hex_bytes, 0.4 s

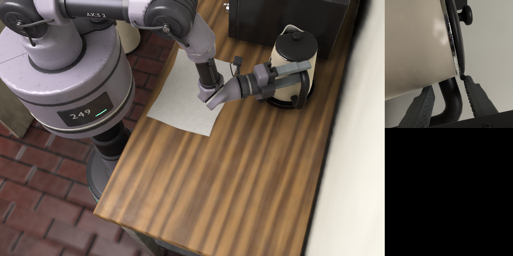R 249 908 644, 97 0 24, 0 -100 1, 46. Camera 1100, -6 88 46, 100 7 0

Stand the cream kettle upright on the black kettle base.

6D38CF52A8008008004EA
